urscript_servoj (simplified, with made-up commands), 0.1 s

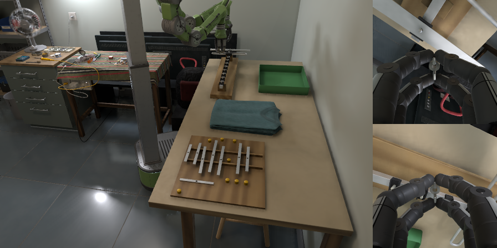R joints -32 4 37 73 117 151 65, 456 39 163, 0 0 -100, 10 100 0, 0, tips 18 -7 146, 18 8 146, -18 7 146, -18 -7 146. L joints 6 22 16 74 120 148 121, 573 248 164, 0 0 -100, -99 -11 0, 0, tips 19 6 147, 18 -9 147, -18 -7 146, -18 7 146. Torso joints 810. Base. Camera -251 -1776 827, 20 82 -54, 96 -26 -4
right: servoj([-0.5638, 0.0702, 0.6383, 1.2813, 2.0424, 2.6399, 1.1324])
right: rq_move(255)
right: set_thumb([0.018, -0.007, 0.146])
right: set_index([0.018, 0.008, 0.146])
right: set_middle([-0.018, 0.007, 0.146])
right: set_ring([-0.018, -0.007, 0.146])
left: servoj([0.0994, 0.3921, 0.2872, 1.2867, 2.0924, 2.5811, 2.1049])
left: rq_move(255)
left: set_thumb([0.019, 0.006, 0.147])
left: set_index([0.018, -0.009, 0.147])
left: set_middle([-0.018, -0.007, 0.146])
left: set_ring([-0.018, 0.007, 0.146])
set_torso([0.810])
set_base([0.000, 0.000, 0.0000])

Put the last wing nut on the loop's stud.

right: servoj([-0.5632, 0.0727, 0.6363, 1.2797, 2.0439, 2.6385, 1.1331])
right: set_thumb([0.018, 0.002, 0.142])
right: set_index([0.018, -0.005, 0.140])
right: set_middle([-0.018, -0.005, 0.140])
right: set_ring([-0.018, 0.006, 0.140])
left: servoj([0.0953, 0.4464, 0.2151, 1.2579, 2.1706, 2.4818, 2.1872])
left: rq_move(254)
left: set_thumb([0.018, -0.003, 0.143])
left: set_index([0.019, 0.004, 0.141])
left: set_middle([-0.018, -0.001, 0.144])
left: set_ring([-0.018, 0.001, 0.143])
